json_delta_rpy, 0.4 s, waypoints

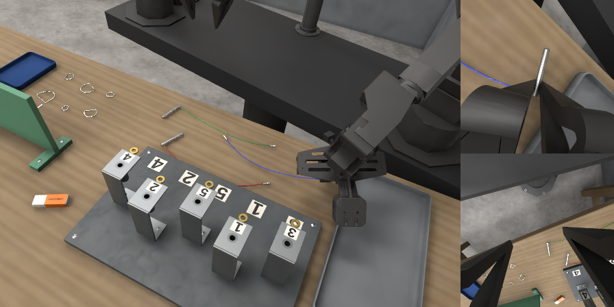R 277 -72 1033, 2 1 -100, -3 100 1, 66. L 377 340 884, -37 -12 -92, -55 83 12, 7. Camera 833 384 1408, -55 -34 -76, -59 80 6

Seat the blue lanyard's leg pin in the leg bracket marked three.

{"right": {"position": {"x": 0.0, "y": 0.1, "z": 0.0}}, "left": {"position": {"x": 0.3, "y": 0.0, "z": 2.7}, "grip": 0.00}}
